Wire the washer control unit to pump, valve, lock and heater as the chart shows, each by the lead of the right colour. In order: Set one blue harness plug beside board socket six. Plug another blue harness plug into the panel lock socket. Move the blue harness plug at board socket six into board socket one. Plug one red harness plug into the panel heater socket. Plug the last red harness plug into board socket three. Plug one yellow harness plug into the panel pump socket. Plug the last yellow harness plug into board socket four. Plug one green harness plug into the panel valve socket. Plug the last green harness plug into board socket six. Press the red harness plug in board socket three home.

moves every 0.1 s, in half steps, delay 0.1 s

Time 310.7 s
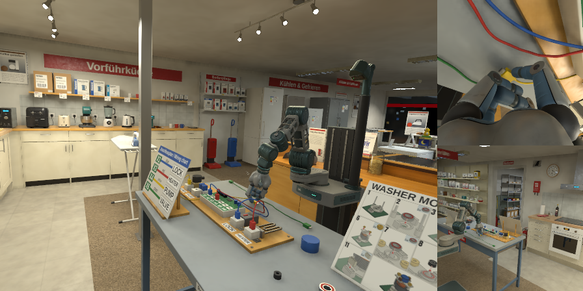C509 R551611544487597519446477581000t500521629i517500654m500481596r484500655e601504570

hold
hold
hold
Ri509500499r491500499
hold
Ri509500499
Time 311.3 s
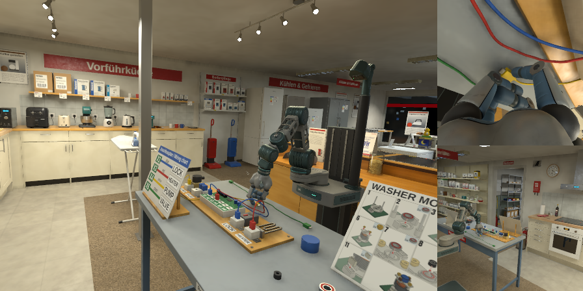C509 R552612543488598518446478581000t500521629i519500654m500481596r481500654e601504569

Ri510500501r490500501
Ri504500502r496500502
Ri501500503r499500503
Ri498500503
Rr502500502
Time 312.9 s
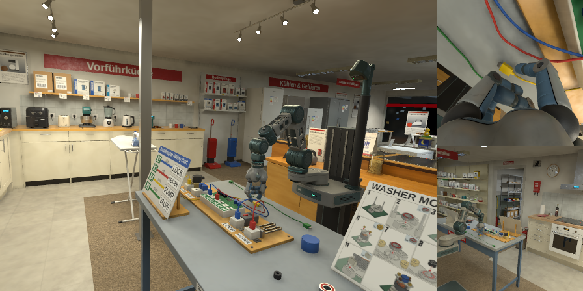C509 R550607544508600497434508574000t500521629i527500657m500481596r474500657e594503582

R477492520459476457500
R477496520459476457500
R478500517461478460500
R480502514464480461500
R485502513470484469500
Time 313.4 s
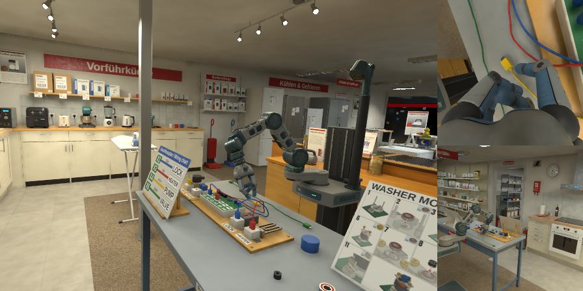C509 R545605547544585471431553550000t500521629i527500657m500481596r474500657e567519593

R491506517482490480500e418592538
R499504510491496489500e457558529
R505502504e480526514
hold
hold
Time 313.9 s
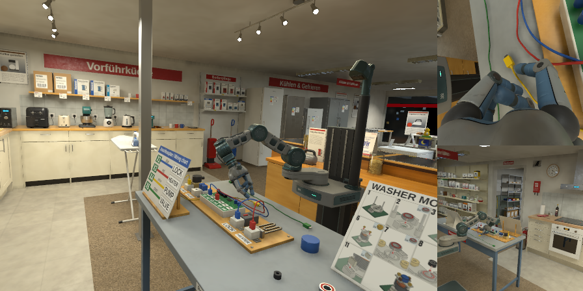C509 R544605549553578467434563542000t500521629i527500657m500481596r474500657e556531599

hold
R506506494497504499500
R513516490497508499500
R517522490499514498500
R518524487500518500500
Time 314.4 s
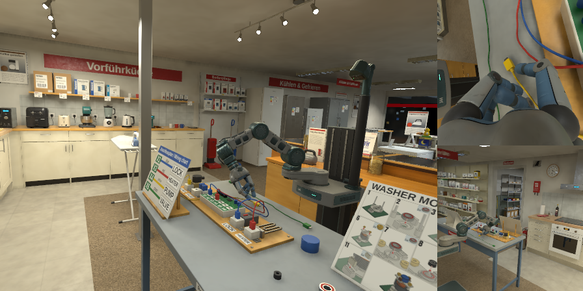C509 R546608548552577463438564545000t500521629i527500657m500481596r474500657e558527600

R517522486500516500500
R515518489498512501500
R509514492
R508510493
hold
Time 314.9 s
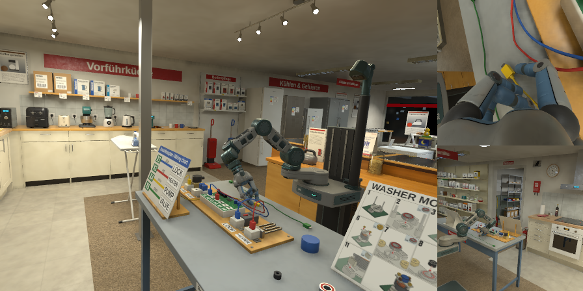C509 R549612545549576458442564549000t500521629i527500657m500481596r474500657e561523600

R503502498
hold
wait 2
Ri491500501r510500500
Ri480500491r520500491
Ri480500491r520500491
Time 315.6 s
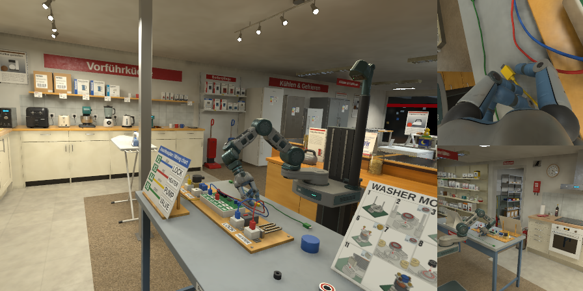C509 R550613545549577458442564549000t500521629i523500658m500481596r478500657e562523600

Ri481500489r519500489
Ri481500489r519500489
hold
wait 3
R503488501
R506476503
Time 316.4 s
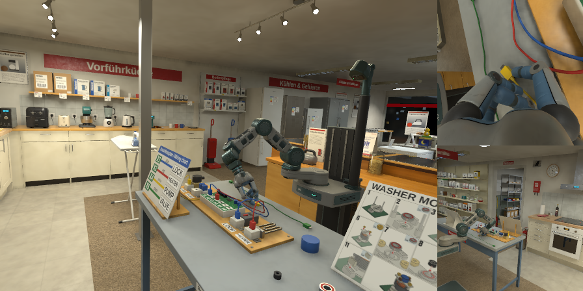C509 R550612545549577458442564549000t500521629i517500655m500481596r484500655e562523600

R511464507
R515458510
R523450512
R533444518
R548444523
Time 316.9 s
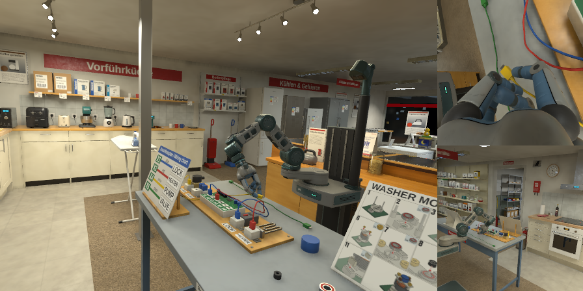C509 R555600547548577458441564550000t500521629i517500655m500481596r484500655e569515603

R557448527
R565458529
R570466533
R576474532501498502500
R578478531502494508500
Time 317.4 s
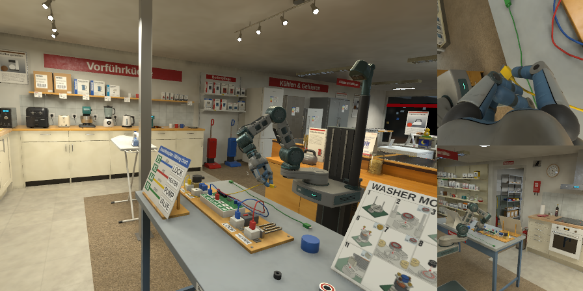C509 R572590555547577458441564550000t500521629i517500655m500481596r484500655e586503610

R581482527502486520500
R579486521504480530500
R564494495505476541500
R540500465505472548500
R504504440507470552500e561504506
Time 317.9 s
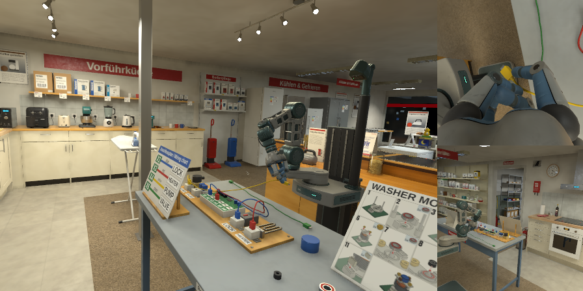C509 R589588556529590467417541539000t500521629i517500655m500481596r484500655e616497616

R476506431508470553500
R460508426505470553500
R454508428503470554500
R448504433504470555500
R443496441504470555500
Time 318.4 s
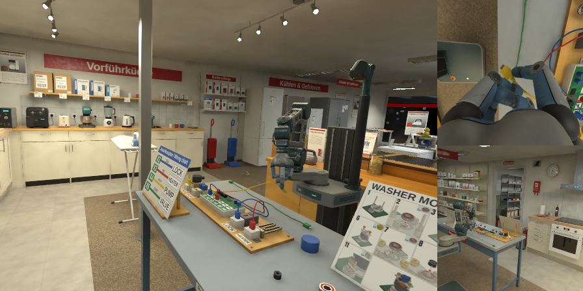C509 R578590539493597475401496514000t500521629i517500655m500481596r484500655e619498610

R436488449504470555500
R430482459504472555500
R427474473504472555500
R425470483504470555500
R423466491504470555500
